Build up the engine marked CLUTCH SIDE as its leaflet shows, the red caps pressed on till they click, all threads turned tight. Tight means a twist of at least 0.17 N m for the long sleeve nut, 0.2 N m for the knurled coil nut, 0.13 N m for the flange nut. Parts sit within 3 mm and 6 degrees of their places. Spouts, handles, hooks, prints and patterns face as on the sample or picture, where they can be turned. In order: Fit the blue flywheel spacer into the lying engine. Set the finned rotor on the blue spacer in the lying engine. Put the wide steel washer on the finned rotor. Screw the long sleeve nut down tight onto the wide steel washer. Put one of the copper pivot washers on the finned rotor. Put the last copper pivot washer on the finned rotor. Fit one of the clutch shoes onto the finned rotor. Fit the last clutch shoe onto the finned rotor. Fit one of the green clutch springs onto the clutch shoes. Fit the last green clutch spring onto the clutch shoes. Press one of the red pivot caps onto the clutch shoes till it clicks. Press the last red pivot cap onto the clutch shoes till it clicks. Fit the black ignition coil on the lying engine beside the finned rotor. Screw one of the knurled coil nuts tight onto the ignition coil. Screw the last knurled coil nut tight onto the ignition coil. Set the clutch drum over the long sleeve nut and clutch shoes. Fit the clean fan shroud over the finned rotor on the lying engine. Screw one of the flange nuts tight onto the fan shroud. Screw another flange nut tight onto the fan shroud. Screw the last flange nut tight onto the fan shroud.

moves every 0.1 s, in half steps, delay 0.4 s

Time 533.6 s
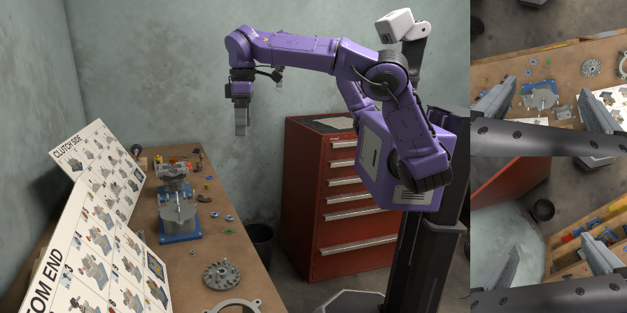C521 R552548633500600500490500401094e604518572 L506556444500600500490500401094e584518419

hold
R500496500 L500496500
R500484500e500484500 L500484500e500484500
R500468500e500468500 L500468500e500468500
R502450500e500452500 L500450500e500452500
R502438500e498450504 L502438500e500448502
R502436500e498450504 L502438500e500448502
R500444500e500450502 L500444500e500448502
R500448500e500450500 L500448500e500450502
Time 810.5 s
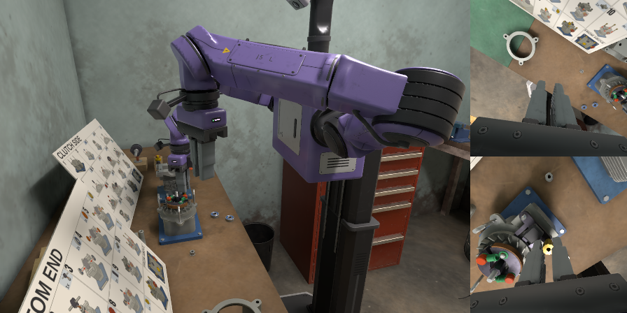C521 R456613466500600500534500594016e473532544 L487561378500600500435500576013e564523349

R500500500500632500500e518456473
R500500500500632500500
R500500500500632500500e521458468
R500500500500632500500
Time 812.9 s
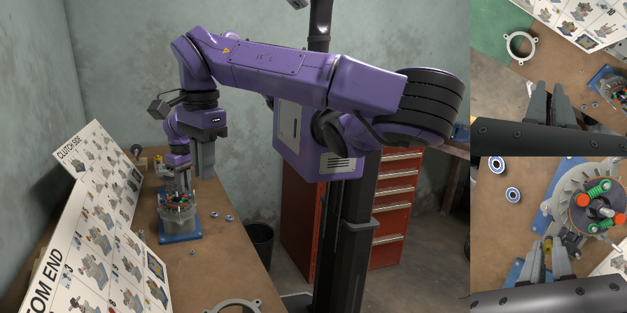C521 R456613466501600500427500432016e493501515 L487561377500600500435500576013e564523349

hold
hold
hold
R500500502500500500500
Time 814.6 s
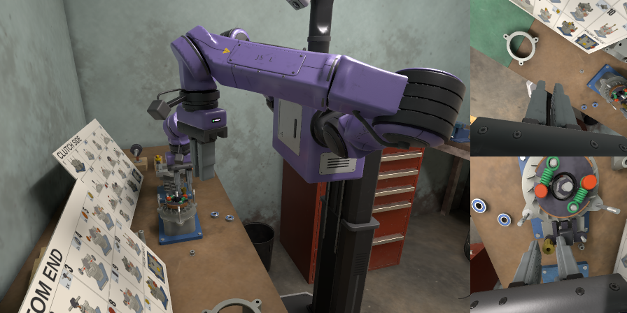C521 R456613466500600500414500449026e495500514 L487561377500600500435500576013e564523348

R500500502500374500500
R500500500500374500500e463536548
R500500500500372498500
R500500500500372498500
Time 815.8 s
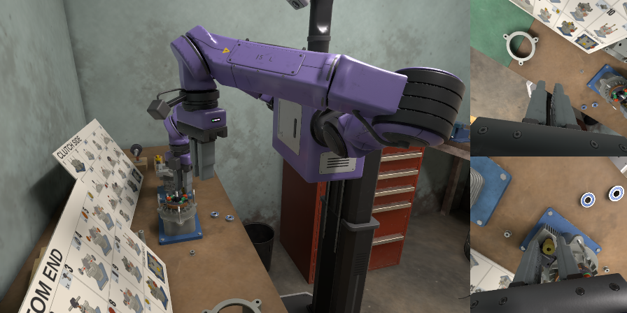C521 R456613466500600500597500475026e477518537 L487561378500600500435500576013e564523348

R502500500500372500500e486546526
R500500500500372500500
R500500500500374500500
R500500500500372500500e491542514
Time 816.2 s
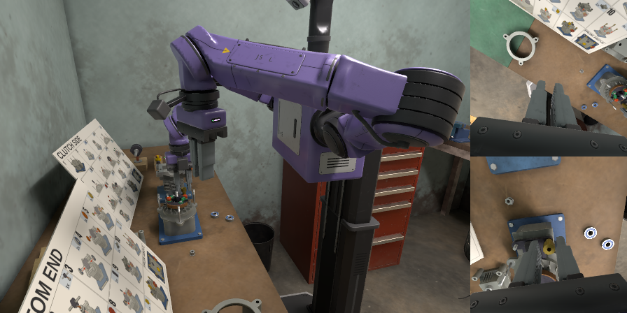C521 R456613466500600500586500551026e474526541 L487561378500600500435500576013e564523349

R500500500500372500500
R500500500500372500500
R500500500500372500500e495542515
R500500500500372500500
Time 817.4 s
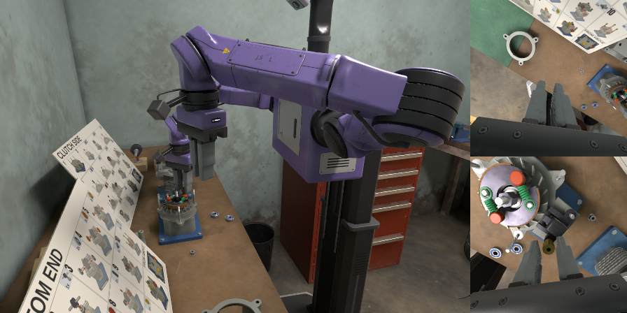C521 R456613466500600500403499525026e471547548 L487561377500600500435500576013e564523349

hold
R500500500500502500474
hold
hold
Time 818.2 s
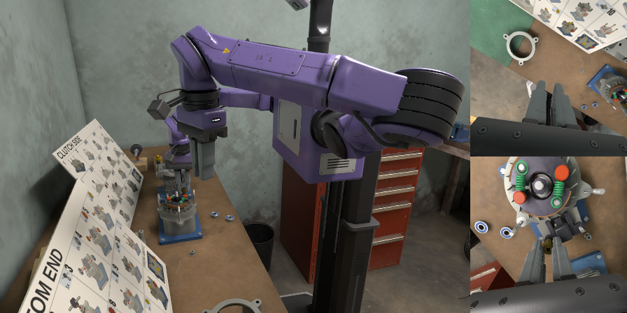C521 R456613466500600500400500498016e471548548 L487561378500600500435500576013e564523349

R500500502500592500500e500478498
R500500502500626500500
R500500502500634500500e502466492
R500500502500636500500
R500500500500638500500e504464493
R500500500500638500500
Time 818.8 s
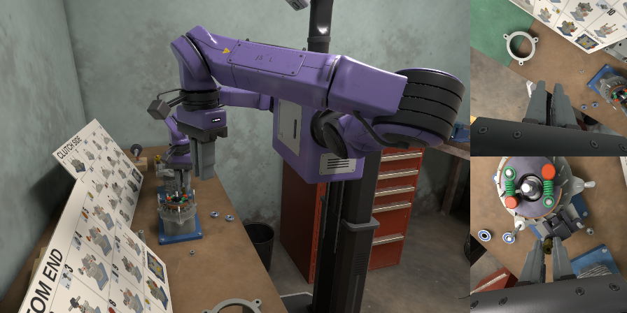C521 R456613466500600500405500530016e471545548 L487561377500600500435500576013e564523349

R500500500500636500500
R500500500500636500500e507458487
R500500500500636500500
R500500500500636500500e509460486
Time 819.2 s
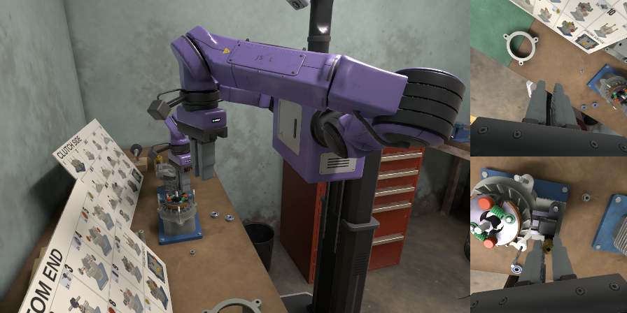C521 R456613466500600500449500586016e471540546 L487561377500600500435500576013e564523349

R500500500500636500500
R500500500500636500500e512458480
R500500500500628500500
R500500500500590500500
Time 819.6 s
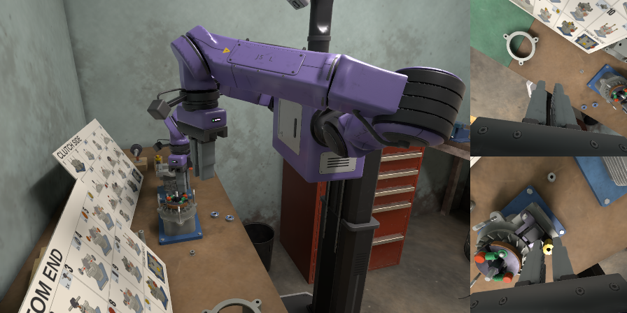C521 R456613466500600500539500592016e473530544 L487561378500600500435500576013e564523348

R500500500502546500500
hold
hold
R500500500500500500500
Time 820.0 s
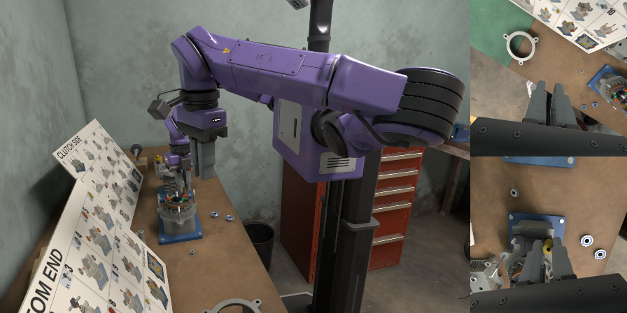C521 R456613466500600500593500536016e475523540 L487561378500600500435500576013e564523349

R500500500500506500500
R500500500500540500500e503492495
R500500500500580500500
R500500500500610500500
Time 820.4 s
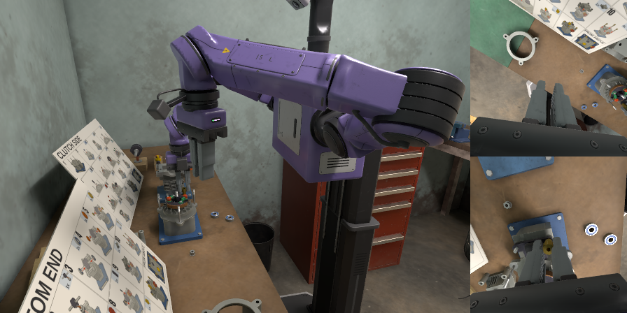C521 R456613466500600500597500525016e476522539 L487561378500600500435500576013e564523349

R500500500500620500500e520460472
R500500500500622500500
R500500500500622500500e523462468
R500500500500622500500
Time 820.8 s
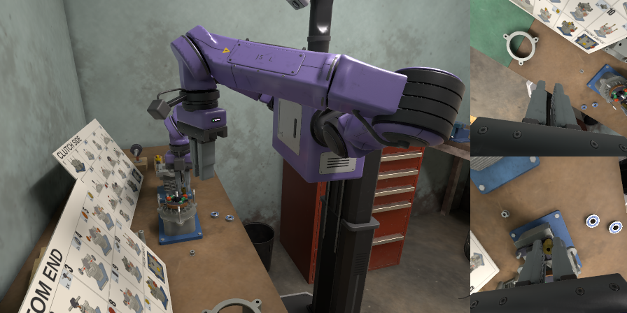C521 R456613466500600500599500486016e477519537 L487561378500600500435500576013e564523349

R500500500500622500500e527464461
R500500500500622500500
R500500500502622500500e531466458
R500500500502622500500
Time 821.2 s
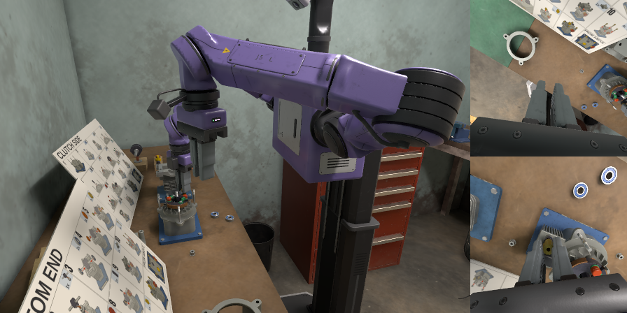C521 R456613466500600500563500423016e481512532 L487561378500600500435500576013e564523349

R500500500502624500500
R498500502500624500500e537474452
R498500502500624502500
R498500502500624500500e536482456
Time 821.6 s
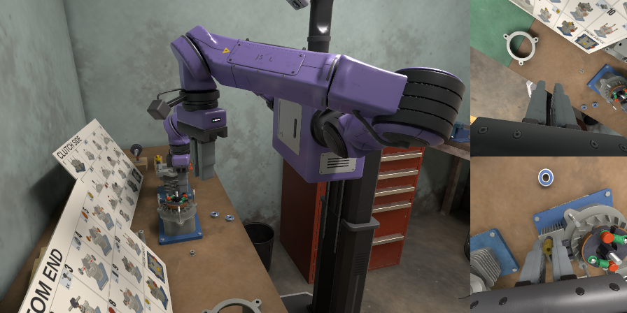C521 R456613466500600500495500400016e487506524 L487561378500600500435500576013e564523349

R500500500500624500500
R500500500500624500500e534488454
R500500500502618500500
R500500500502582500500
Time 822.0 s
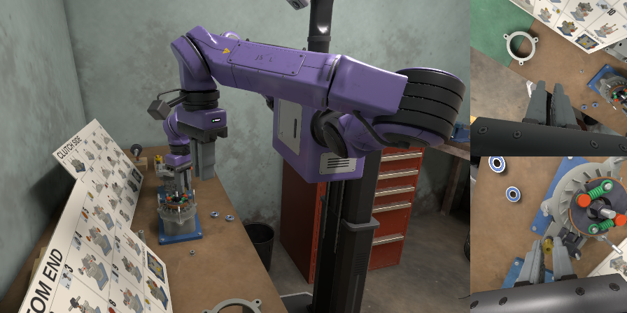C521 R456613466500600500428500431016e493501516 L487561377500600500435500576013e564523349

R500500500500542500500
hold
hold
hold
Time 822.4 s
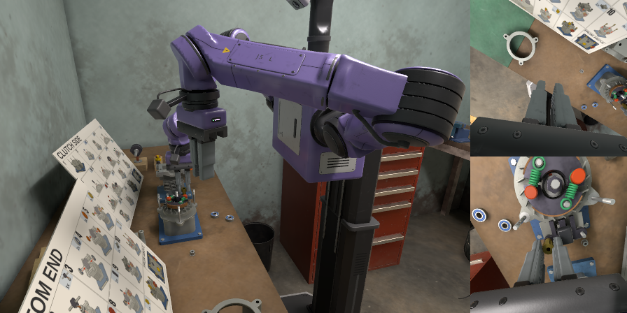C521 R456613466500600500400500493016e499499508 L487561377500600500435500576013e564523349

R500500502500498500510
hold
hold
R500500500
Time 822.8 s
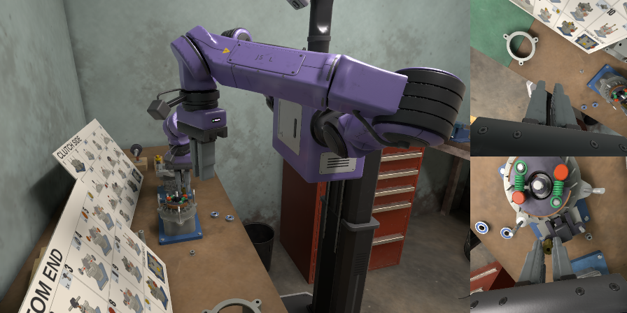C521 R456613466500600500400500498016e500499507 L487561377500600500435500576013e564523349

R500500500500476500500
R500500500500434500500
R500500500500394500500e467508542
R500500500500374500500
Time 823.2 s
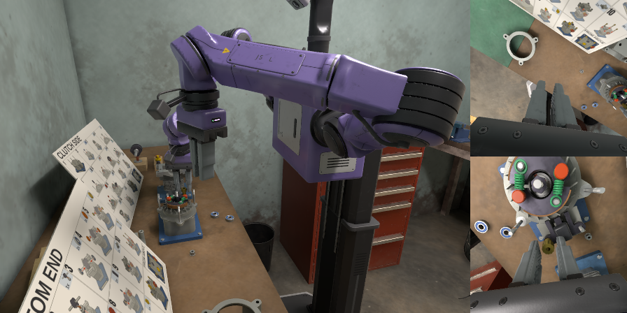C521 R456613466500600500400500497026e499499508 L487561378500600500435500576013e564523349

R500500500500370500500
R500500500500370500500e460520553
R500500500500370500500
R500500500500368500500
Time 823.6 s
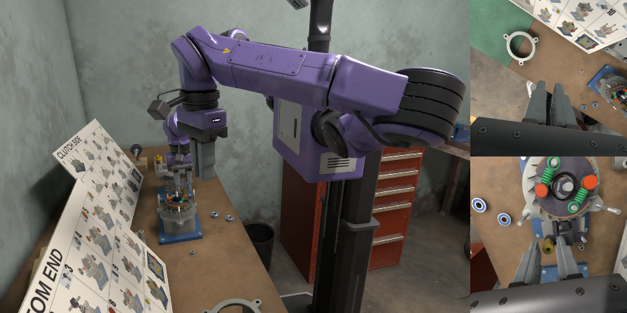C521 R456613466500600500415500448026e495500513 L487561377500600500435500576013e564523348

R500500500500368500500e460532553
R500500500500368500500
R500500500500370500500
R500500500500370500500e468542544
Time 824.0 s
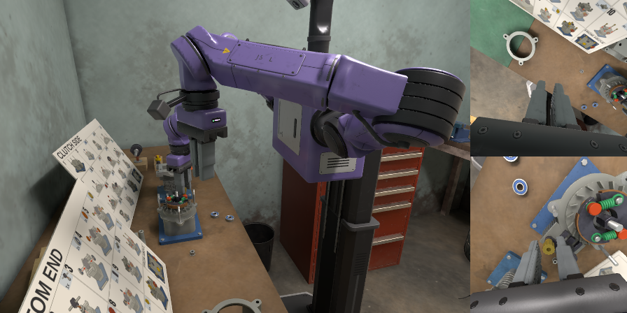C521 R456613466500600500478500402026e488504522 L487561377500600500435500576013e564523348

R500500500500370500500
R500500500500370498500
R500500502500370500500e474546535
R500500500500368500500
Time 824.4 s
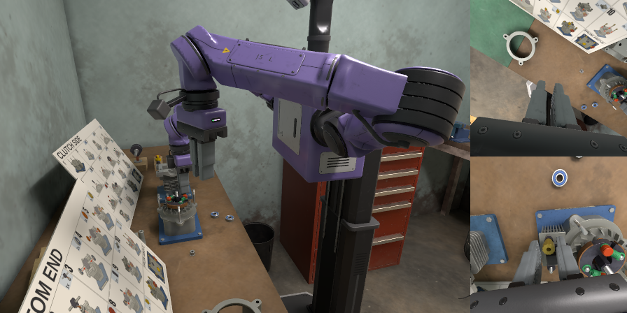C521 R456613466500600500555500417026e482511530 L487561378500600500435500576013e564523348

R502500500500368500500e479548532
R500500500500368500500
R500500500500370500500
R500500500500370500500e485544523
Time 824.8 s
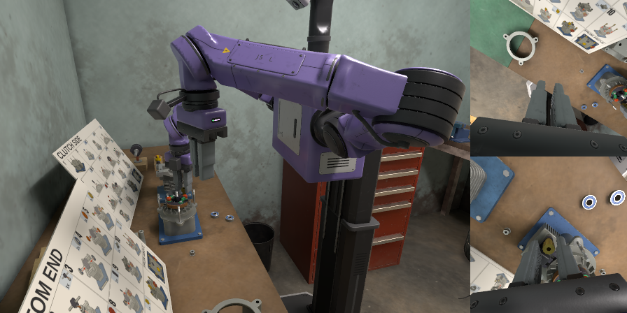C521 R456613466500600500598500482026e477519537 L487561377500600500435500576013e564523349

R500500500500368500500
R502500500500368500500e488546520
R500500502500368500500
R500500500500370500500e492544519
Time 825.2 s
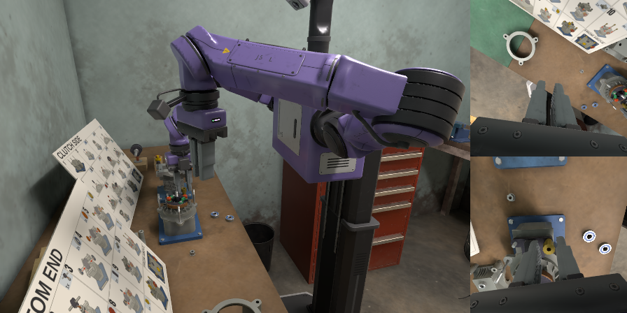C521 R456613466500600500581500558026e474526542 L487561377500600500435500576013e564523349

R500500500500370500500
R500500500500368500500
R500500500500392500500e496536511
R500500500500434500500
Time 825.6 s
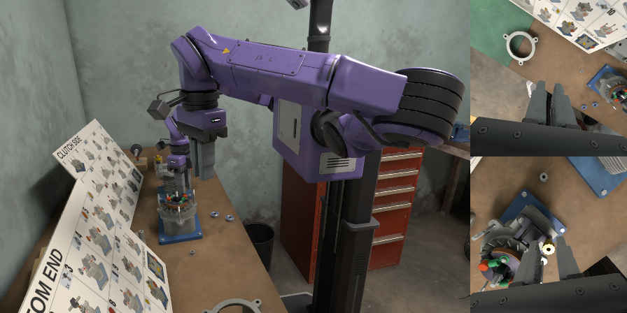C521 R456613466500600500514500599026e472534545 L487561378500600500435500576013e564523349

hold
hold
hold
R502500500500502500474
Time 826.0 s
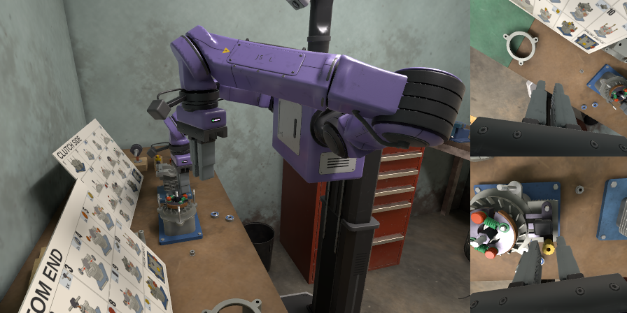C521 R456613466500600500450500587026e471540547 L487561378500600500435500576013e564523349

hold
hold
hold
hold
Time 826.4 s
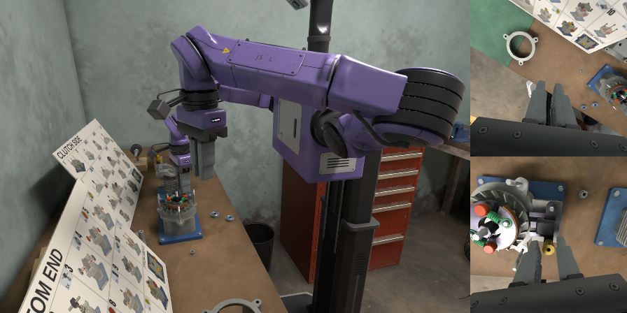C521 R456613466500600500448500585017e471541547 L487561377500600500435500576013e564523349

hold
R502500500500546500500
R502500500500592500500
R500500500500628500500e506460491
R500500500500636500500
R498500500500638500500e507460485
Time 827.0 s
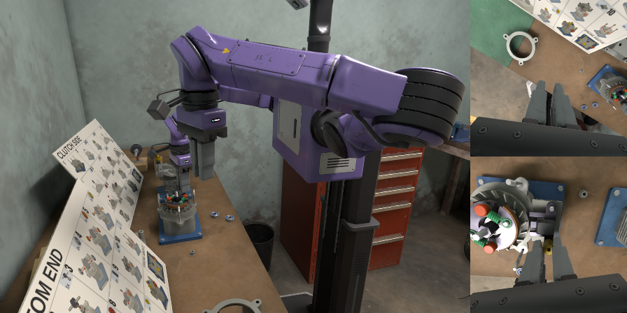C521 R456613466500600500449500586016e471541547 L487561377500600500435500576013e564523349

R498500500500638500500
R500500500500638500500e510458482
R500498500500638500500
R500498500502636500500e515456479
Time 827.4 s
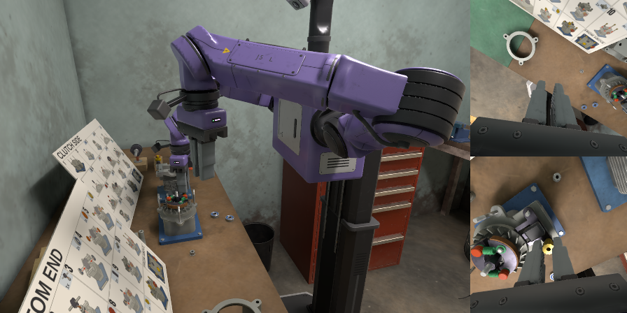C521 R456613466500600500529500596017e473533544 L487561377500600500435500576013e564523349

R500498500500638500500
R500498500500638500500e518456473
R500498502500638500500
R500498502500636500500e521456470
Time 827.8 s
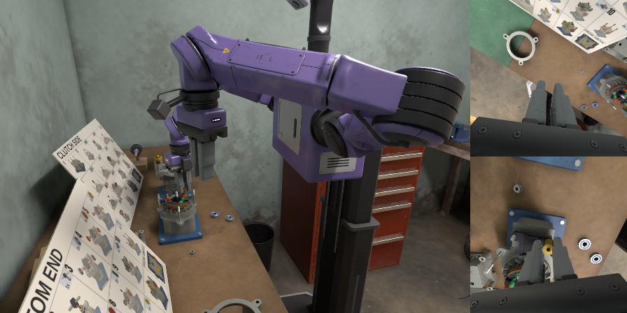C521 R456613466500600500590500543017e475525541 L487561378500600500435500576013e564523349

R500498500500630500500
R500498500500592500500
R500498500500548500500
hold
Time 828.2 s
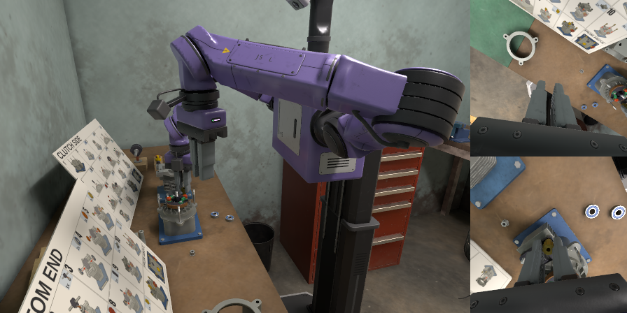C521 R456613466500600500593500462017e478517536 L487561378500600500435500576013e564523349

hold
hold
hold
hold
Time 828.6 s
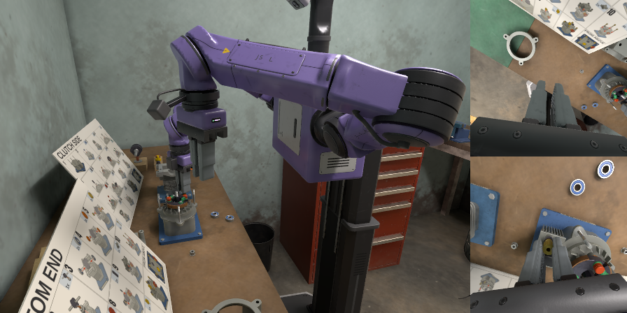C521 R456613466500600500570500428016e480513532 L487561377500600500435500576013e564523349

hold
R500496502
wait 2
R500496502500542500500
R500496502500586500500e519474475
R500496502500620500500
R500498502502628502500e531464459
R500498502502628502500
R500498502502628500500
